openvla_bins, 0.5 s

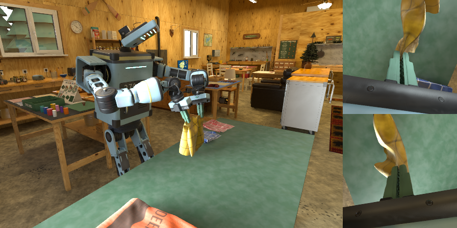R 85 33 1053, 39 86 32, 76 -11 -64, 2. L 170 10 1159, 7 99 -8, -76 11 64, 3. Base. Camera 1374, -2 -96 -29

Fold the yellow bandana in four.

128 128 128 128 128 128 2 128 128 128 128 128 128 3 62 173 130
